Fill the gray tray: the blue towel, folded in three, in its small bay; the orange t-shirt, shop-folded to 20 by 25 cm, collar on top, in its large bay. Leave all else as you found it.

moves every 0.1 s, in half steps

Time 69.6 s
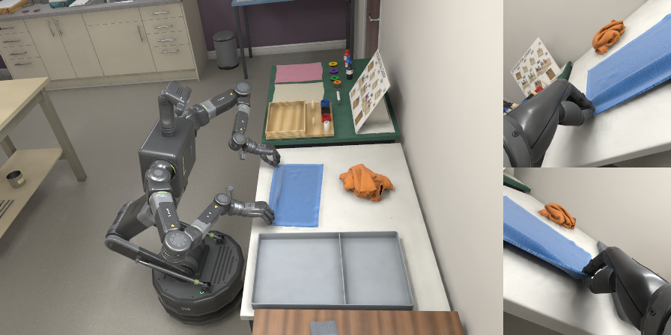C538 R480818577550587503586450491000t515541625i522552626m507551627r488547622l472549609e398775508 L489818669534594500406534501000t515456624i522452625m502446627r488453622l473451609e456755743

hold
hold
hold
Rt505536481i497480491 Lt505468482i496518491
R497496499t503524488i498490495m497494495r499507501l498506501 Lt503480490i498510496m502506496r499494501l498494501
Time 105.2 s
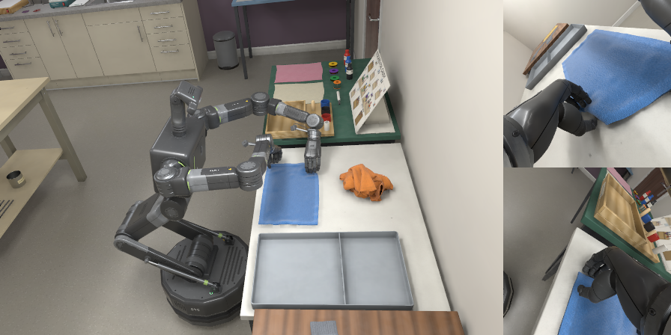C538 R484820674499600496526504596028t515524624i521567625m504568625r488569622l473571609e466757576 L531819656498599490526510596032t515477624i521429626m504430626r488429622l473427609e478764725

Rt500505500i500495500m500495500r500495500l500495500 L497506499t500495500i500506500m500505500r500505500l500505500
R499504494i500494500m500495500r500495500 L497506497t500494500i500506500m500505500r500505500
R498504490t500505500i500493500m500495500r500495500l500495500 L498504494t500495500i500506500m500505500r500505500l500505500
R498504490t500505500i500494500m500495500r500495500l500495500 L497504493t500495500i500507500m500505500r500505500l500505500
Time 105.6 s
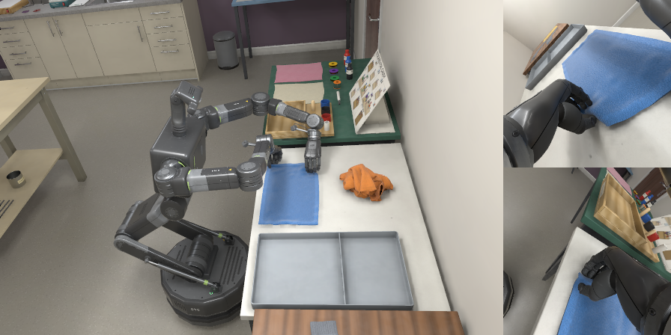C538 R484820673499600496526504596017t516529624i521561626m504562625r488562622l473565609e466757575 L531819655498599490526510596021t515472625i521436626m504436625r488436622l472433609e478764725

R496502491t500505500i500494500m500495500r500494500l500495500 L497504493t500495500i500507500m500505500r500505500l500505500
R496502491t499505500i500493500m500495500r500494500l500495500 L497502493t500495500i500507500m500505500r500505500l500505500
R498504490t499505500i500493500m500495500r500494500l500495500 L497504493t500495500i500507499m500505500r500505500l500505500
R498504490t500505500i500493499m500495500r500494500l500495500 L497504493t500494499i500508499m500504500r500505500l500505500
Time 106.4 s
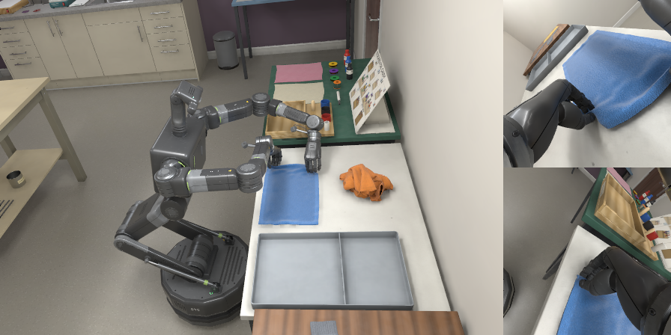C538 R484820670499600496526504596001t516537625i522554627m504552627r488548621l472552609e466757573 L530819653498599489526511596004t514466626i522448626m504447626r488449622l472446609e479764724

Rt501516495i498488496m500494497 L497506493m500506500r500505500l500506500
Rt503529488i498481492m501491495 L496506491m500506500
Rt504538480i497476489m501488493 Lt501487497i499505498m500501499
L497504499t503474492i499511495m500502497
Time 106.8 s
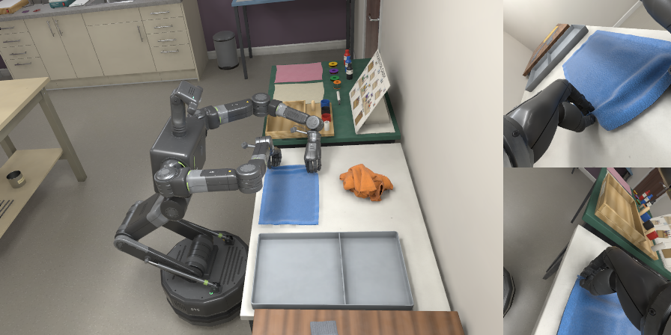C538 R483820670499600496526504597000t515538625i521553626m504552626r488547621l472549609e466757572 L530819652498599490526511596002t514469625i521452625m504452625r488453621l472451609e479764723

Rt505537481 Lt505462484i498517492m500505495
Lt505461482i497519491m501507496
hold
Lt505462481m501508496
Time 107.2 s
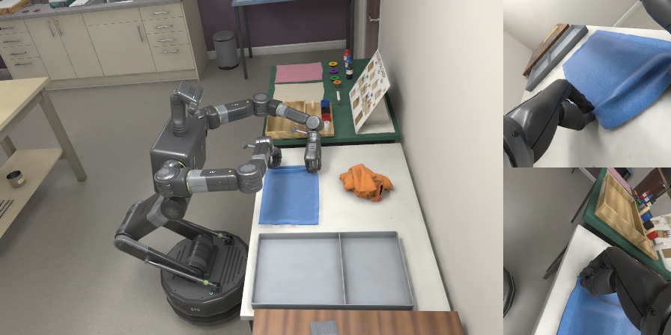C538 R484820670499600496526504596000t514539625i522553626m502551626r488547621l472548609e466757572 L530819652498599490526511596000t515466625i522451625m505451624r488453621l472451609e479764723

Li497521490
Lt505462482
R498498496 L497500499
R498488496 L497494499
R499474494 L497486497498498501500t505462481
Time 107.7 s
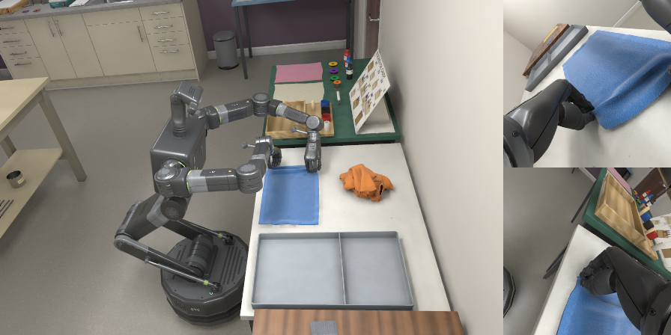C538 R484819669499600496526504596000t514539625i522552626m502551626r488547621l472548609e466757572 L530819652498599490526510596000t514465625i521450625m504451624r488453621l472451609e479764723

R498460490499498498500m503489494 L495476493496496502500
R495452487 L496468491496496502500
R493452483 L495468489496496502500m501508496
R495456478 L496472486
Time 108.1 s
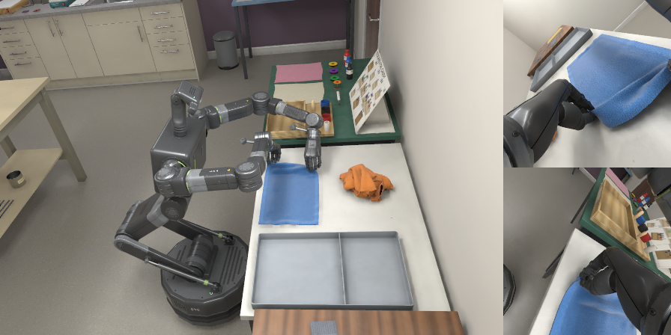C538 R483812668500600495525505597000t515539625i522552626m505552626r488547621l472548609e465752569 L530815651497599488524513596000t514465625i521450626m504451624r488453622l472451609e479763724

R495458474504500500500 L496474484503498501500
R496462469506500499500 L496474480506498499500
R493464464508500499500e487484455 L494476476508496499500
R491468458509500496500e485488450 L493478473507496497500
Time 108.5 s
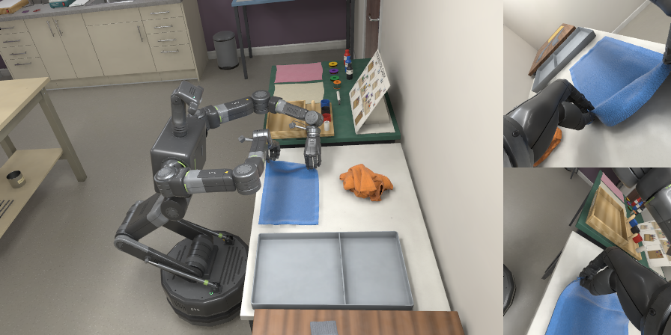C538 R483804662500600499525501597000t515539625i522552626m505552626r488547621l472548609e464749562 L529810647497599490521510597000t514465625i521450626m504451624r488453622l472451609e480760723

R492474456509500496500 L494480470507496497500
R492480456510500498500 L494484470510496498500
R493482453510500498500 L494488470512498497500e510474472
R490484452510500498500 L493490468512498497500
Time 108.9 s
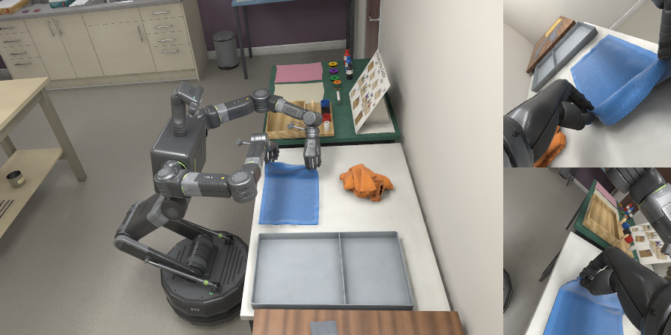C538 R482799653502600506525494597000t515539625i522552626m505552626r488547621l472548609e460749550 L529807642499600496519504598000t514465625i521450625m504452624r488453622l472451609e481756719

R490488450510500498500 L493490468512496497500
R490490456510500498500 L494492470512496497500
R493494464508500499500 L496494476510498498500
R494496476 L495496483
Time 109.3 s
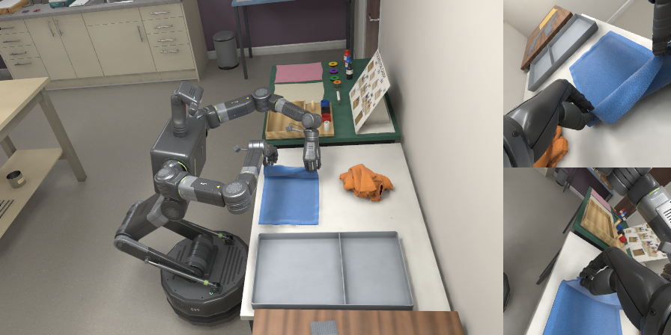C538 R480797645504599512525487596000t515539625i522553626m505552626r488547621l472548609e455752540 L528805636500600504517496598000t514465625i521450625m504452624r488453622l472451609e483752714

R497498488502500499500 L497498493502500499500
hold
hold
hold
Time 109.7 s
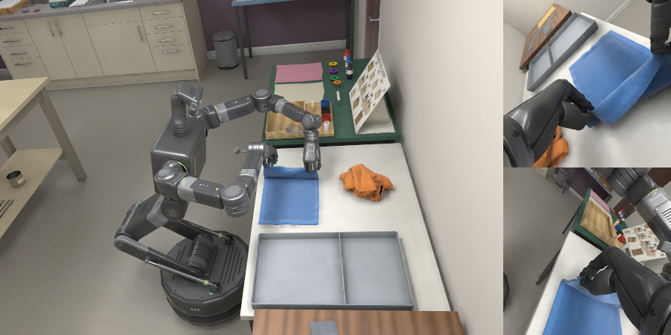C538 R480797643504599513525486596000t515539625i522553626m505552626r488547621l472548609e454753538 L528805635501600505517495598000t514465625i521450625m504452624r488453622l472451609e483752713

hold
hold
R496500491502498499500 L497498493502500499500
R495500478506498499500e483508477 L496498486504498500500
R493502464510496498500 L494498476508498499500
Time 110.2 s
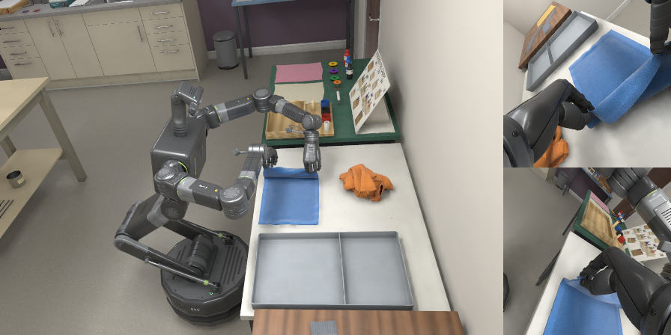C538 R480797641504599516524484596000t515539625i522553626m505552626r488547621l472548609e453753536 L528806634500600507516493598000t514465625i521450625m504452624r488453622l472451609e483751711

R492504456512496497500 L494500470508496499500
R490508452514496496500 L493504468508496499500
R491508454514496496500 L495504472510496498500
R492510456514496496500 L495504472510498498500
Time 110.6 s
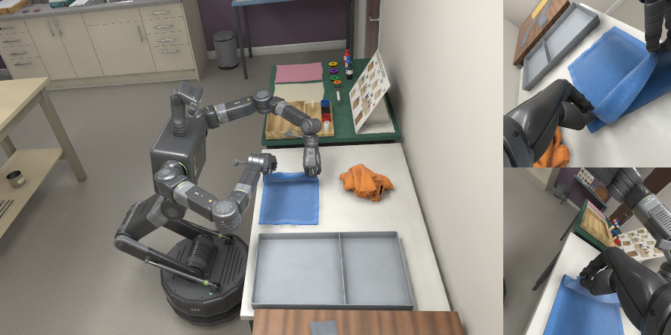C538 R479799632506597525521475594000t515539625i522553626m505552626r488547621l472548609e445759526 L527806628501599513514487598000t514465625i521450625m504452624r488453622l472451609e484750706

R493514457514496496500 L493504473510498498500
R493520457516498497500 L493510475510500498500
R493526459514498498500 L495512474512500497500
R493530464514500498500 L496516476512500497500
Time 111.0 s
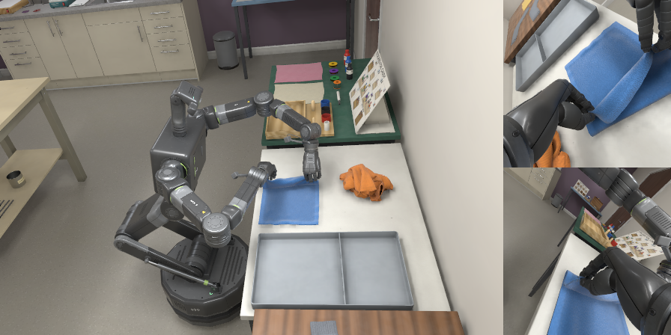C538 R478804624507594534519465592000t515539624i522553626m505552626r488547621l472548609e436768518 L526809623502598520514480597000t514465625i521450625m504452624r488453622l472451609e485749698

R493532468514500496500 L496518480510500498500e501496462
R493536473514500496500 L496520484510500498500
R495536478512500497500 L496520486508500499500
R497540484512500497500e469536489 L497522488508500499500
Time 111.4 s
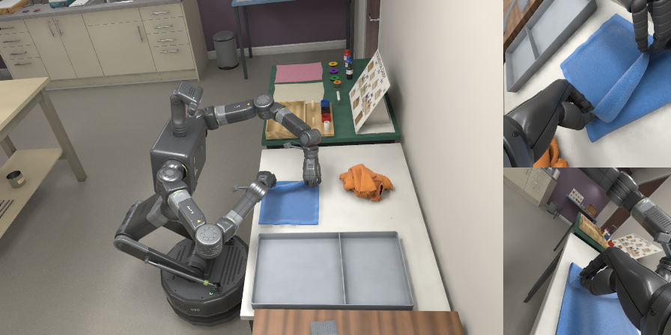C538 R477811619510590543518456588000t515539624i522553626m505552626r488547621l472548609e427776514 L526813620503596527513473595000t514465625i521450625m504452624r488453622l472451609e485749692

R496542486512500497500e473536492 L497524493508500499500
R496538491510500498500 L496520495
R498528494508500499500 L497516497504500498500
R500514500
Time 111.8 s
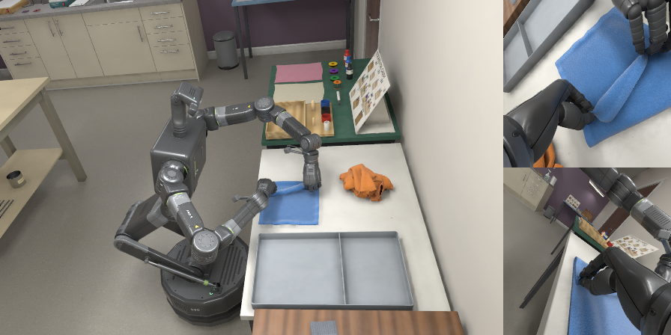C538 R477817617511587549518450585000t515539624i522553626m505552626r488547621l472548609e422782512 L526817618504595530513470594000t514465625i521451625m504452624r488453622l472451609e485751688

L498502501502500499500
hold
L499500503
hold
R497500503t504531484i497480491m499490494r500502501l500502500 Lt505466484i498518491m501505497r500498500l500498500
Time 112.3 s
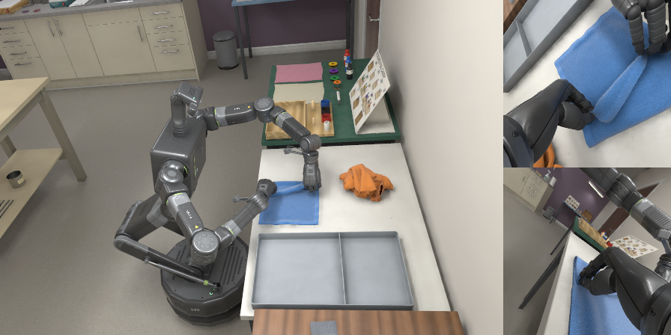C538 R477818617511586549517450585000t515540624i522553626m505552626r488547621l472548609e422783513 L526817618504595531513469594000t514465625i521451625m504452624r488453622l472451609e485751688

R497498503t502514493i498493496m499501497r499509501l499508501 L499496503t503483494i500503498m500494500r499489501l499491501
Rt501493499i499510500m500511499r500516501l499519501 Lt501504499i500487501m500482502r500484501l499480501
R499496503t501485501i500514500m501515500r500518500l500519500 L499494503t500513500i499482501m500485501r500483500l500482500
R499494503t501483501i500517499m501514500 L499494503t501516500i499481500m500484500r501490499l501489499
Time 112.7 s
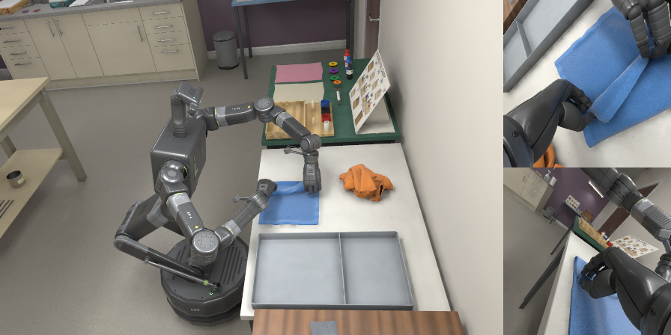C538 R477818617511587549517450585005t514538623i521558626m504559625r487559622l471561610e422783512 L526817618504595531513469594008t515464624i521443626m504440625r487441622l471437611e485751688

R498492501t500487501i500509499m500507500r500507499l501506499 L498492501i500488499m500491500r500491499l501493499
R496492500t500492500i500502499 L498492501t500503500i500496499m500495500
R497492497m500499500r500501500 L497492499
R498492496m500499500 L497492499i500501500
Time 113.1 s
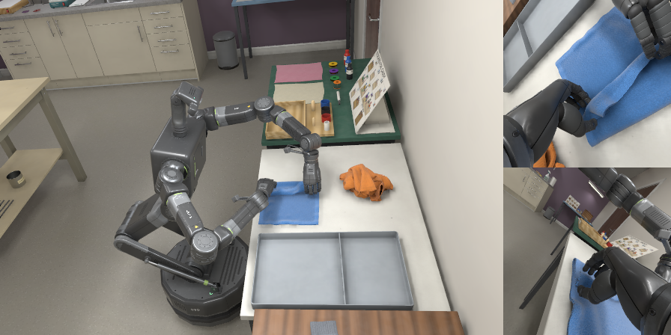C538 R477816617511587549517450585031t515523624i521569625m504569625r487569621l472571609e422782512 L526816618504595531513469594034t515478624i521429625m504429625r487429621l472428609e485750688

R498492494 L497492499t500499500i500501500
R498490494t500502500 L497490499
R497488493t500503500 L497488499
R497486493496500500500 L497484499498500501500
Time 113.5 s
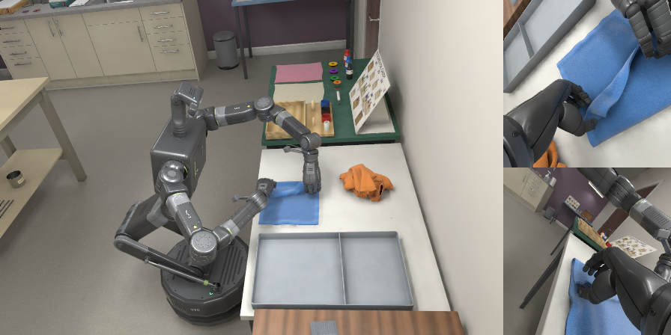C538 R476815615511587549517450585030t515523624i521569625m504569625r487569622l472571609e421782511 L526814618504595531513469594033t515477624i521430625m504429625r487429621l472427609e485750687

R497482493490500502500 L498480501492500501500
R499474492484500503500 L499476503486500502500
R498468490482500503500 L500470504484500503500
R497464488480502504500 L497466503486500502500
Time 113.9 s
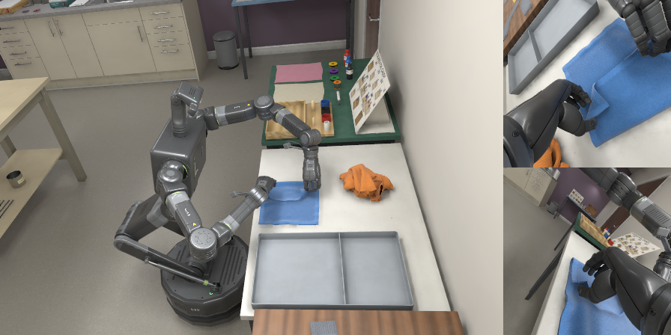C538 R476811613509591541518458589029t515525624i521569625m504568625r487569622l472571609e422776511 L526810617503597524514476596033t515477624i521430625m504429625r487429621l472427609e485749691

R496462484481502506500 L497462503486498502500e499490522
R497462477481504506500 L499462507486494502500e495488530
R501458471478508505500 L503458516483490501500e497488538
R506454463476512506500 L503456527483488501500
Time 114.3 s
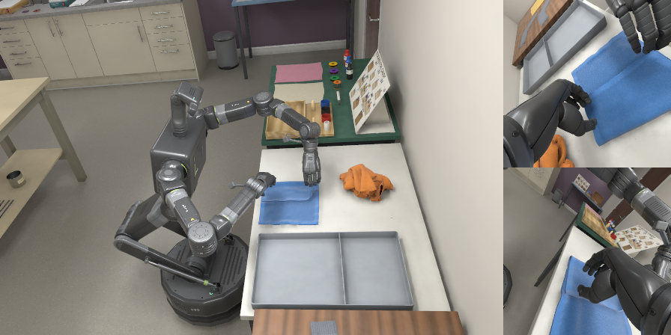C538 R476804608507596528522471593029t515525624i521569625m504568625r487569622l472571609e423767510 L526803618501599514510486598033t515477624i521430625m504429625r487429621l472427609e485747697

R510450457477512508500 L503454538483488501500
R513448449477512508500e496454495 L504452544486488502500
R517446443479512507500e494454496 L506448550486488502500
R514456451482510503500 L505456543487490501500
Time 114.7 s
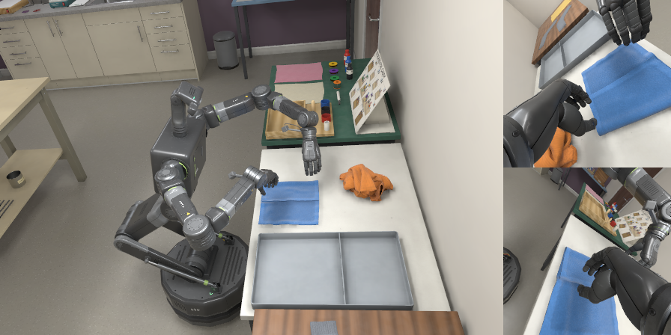C538 R479794597504599512531487594029t515525624i521569625m504568625r487569622l472571609e422758509 L527794625500600503502497600033t515477624i521430625m504429625r487429621l472427609e483745709

R506474473
hold
R500498500498500501500
L498498501
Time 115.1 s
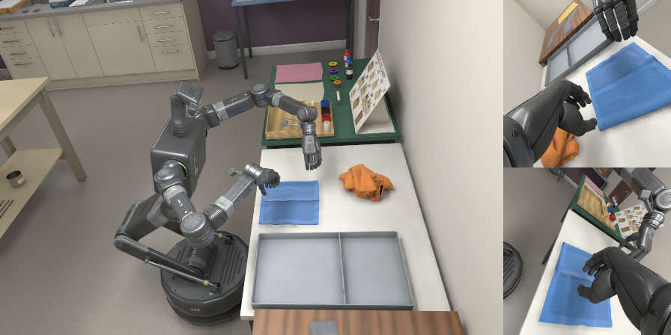C538 R480791593504600508534491594029t515525624i521569625m504568625r487569622l472571609e422756509 L527791628500600500500500600033t515477624i521430625m504429625r487429621l472427609e482745713

hold
hold
hold
L499498503
R497500503
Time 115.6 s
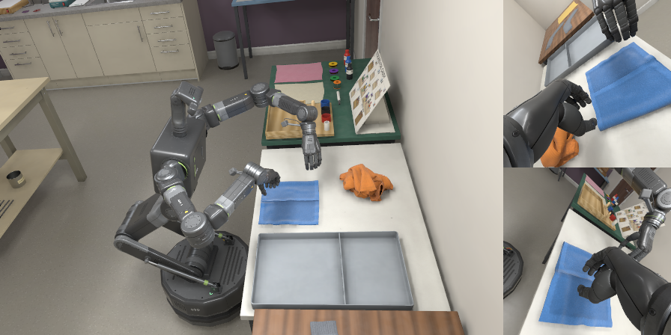C538 R480791593503600508534492594029t515525624i521569625m504568625r487569622l472571609e422756509 L527791628500600500500500600033t515477624i521430625m504429625r487429621l472427609e482745713

hold
L499498503
hold
hold
R515498489 L480498504t500498500i500502500m500502500r500502500l500502500
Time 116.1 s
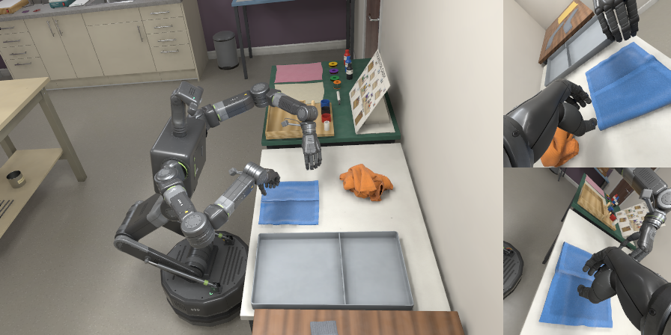C538 R480791594503600508534492594029t515525624i521569625m504568625r487569622l472571609e422756509 L527791629500600500500500600033t515477624i521430625m504429625r487429621l472427609e482745713

R535502474500498500500 L459498507t500495500i500503500m500501500
R559504455500496500500 L434500509500502500500t500499500i500502500m500502500e484484539
R572506445500494500500 L417500509t500495499i500503499
R577508441498494501500 L410502508500504500500t500501500i500499500
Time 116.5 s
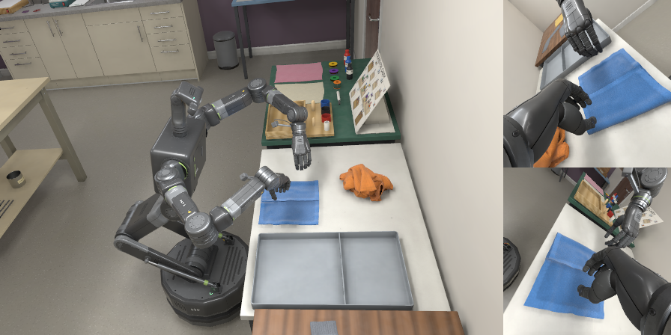C538 R492793584503600508531492595029t515525624i521569625m504568625r487569622l472571609e425758510 L514792630500600500501500600026t515473624i521433625m504432625r487431621l472429609e479742720

R576510444498494501500 L415504506i500499500
R570512450497494499500e535504522 L422506501
R562512461497494499500 L431506497500502500500
R553510471497494499500 L439506494e492486508
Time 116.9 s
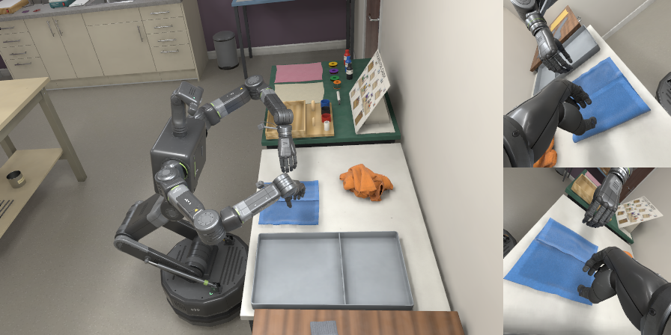C538 R505795575502600507527493596029t515525624i521569625m504568625r487569622l472571609e431759514 L500793630500600500502500600028t515474624i521432625m504432625r487431621l472429609e476741726

R546510480 L447508488501504502500
R540512487499496498500 L453508472
R535516490 L454512454
R534516492500498500500 L455514435500502500500
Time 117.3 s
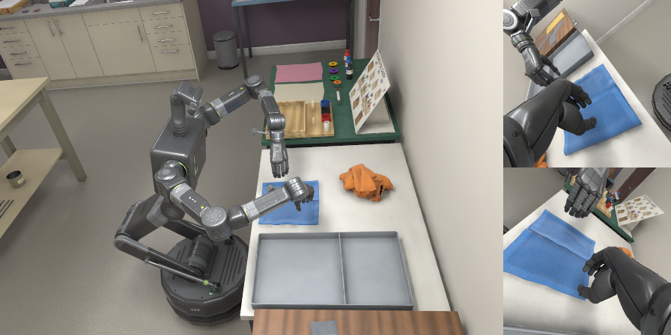C538 R514799572502600507524493597029t515525624i521569625m504568625r487569622l472571609e437761519 L491796623499600501504499600028t515474624i521432625m504432625r487431621l472429609e476738723

R534514492500498500500 L450516419502502499500e522480423
R530514494 L451520406502502499500e523480405
R528516495499498498500 L452520399502502499500e520484394
R526518495 L454524393e516492389
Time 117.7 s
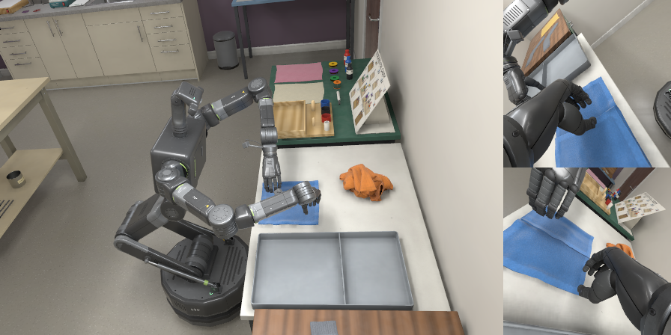C538 R520802571502600507523493597029t515525624i521569625m504568625r487569622l472571609e442762523 L481800604500600503506497600028t515474624i521432625m504432625r487431621l472429609e481735706

R523516497499498498500 L455522395500502500500e508494386
R518518497498498501500 L458526401500502500500e504504392
R516518497498498501500 L463524409e499512400
R515520500500498500500 L472526425499502498500e497518416
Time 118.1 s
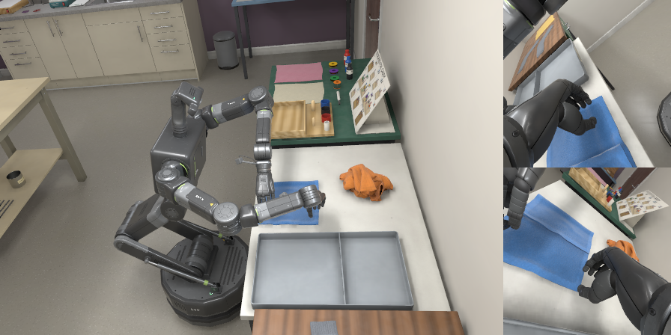C538 R524806570501600507522493597029t515525624i521569625m504568625r487569622l472571609e446764527 L474805585499600504507497600028t515474624i521432625m504432625r487431621l472429609e482735684

R512518502 L479524440499504498500e495518433
R503522501500498500500 L484528463e497520453
R501520502 L492524482500502500500e499516472
R499524503 L496526495
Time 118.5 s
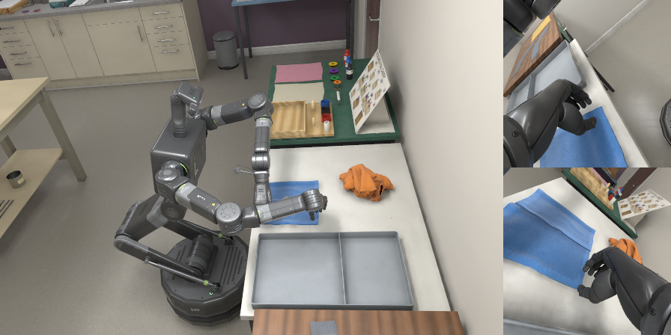C538 R525811570501600507521493598029t515525624i521569625m504568625r487569622l472571609e447766529 L472811577500600504509496600028t515474624i521432625m504432625r487431621l472429609e481738674

R499526503 L498528501
R499526503 L498528501500500500500
R498528501 L499528503
R498524501 L499524503
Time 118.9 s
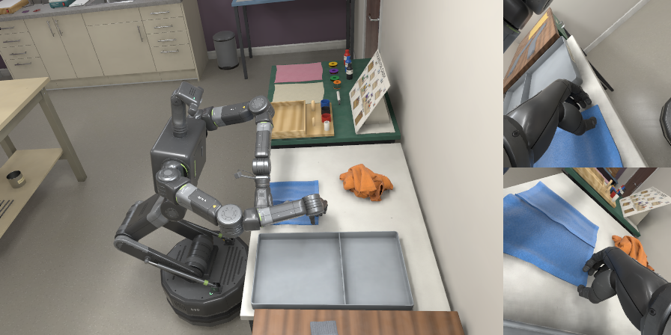C538 R525817569501600507521493598029t515525624i521569625m504568625r487569622l472571609e447769530 L472817577500600504509496600028t515474624i521432625m504432625r487431621l472429609e481741673

R498516501502500499500 L497516503
R499508503 L498506501
hold
L499498503
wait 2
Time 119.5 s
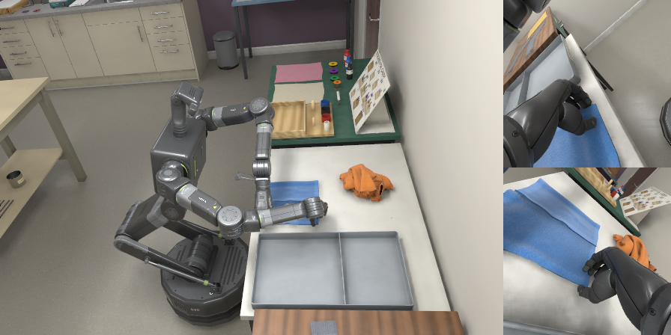C538 R526819570502600508520492598029t515525624i521569625m504568625r487569622l472571609e447770530 L472819577500600504509496600028t515474624i521432625m504432625r487431621l472429609e482742672

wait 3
R498494501
hold
hold
R497498503
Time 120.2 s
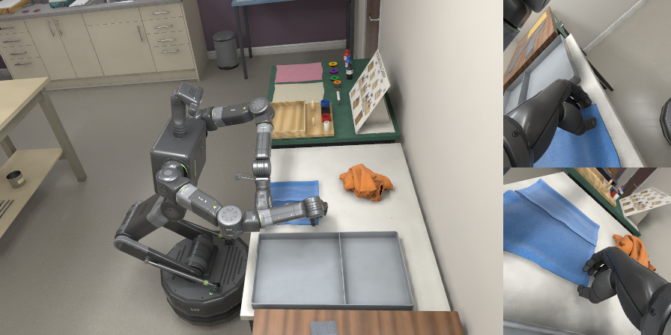C538 R526818569502600508520492598029t515525624i521569625m504568625r487569622l472571609e447770530 L472819577500600504509496600028t515474624i521432625m504432625r487431621l472429609e482742672

hold
R497500503 L499500503
R498504501 L499504503
R498508501 L499508503
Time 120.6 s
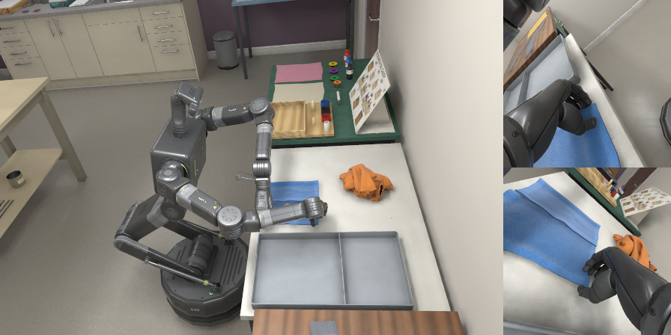C538 R525819569502600508521492598029t515525624i521569625m504568625r487569622l472571609e447771530 L472819577500600504509496600028t515474624i521432625m504432625r487431621l472429609e482742672

R499508503 L496510502
R499508503 L496510502
R499510503t500501500 L497510503
hold
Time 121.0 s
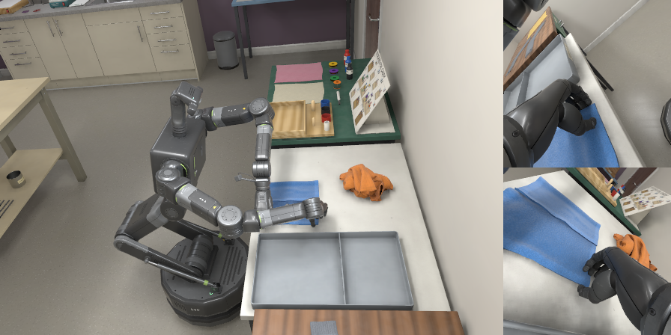C538 R526820569502600508521492598029t515525624i521569625m504568625r487569622l472571609e447771530 L471820577500600504509496600029t514475624i521432625m504432625r487431621l472429609e482743672

R499508503t500501501 L499508503
Rr500498500l500498500
Rt500505500i500498500m500498500r500495500l500495500
R497508503500498500500t500510498i500494499m500497499r500494500l500494500 Lr500501500l500502500
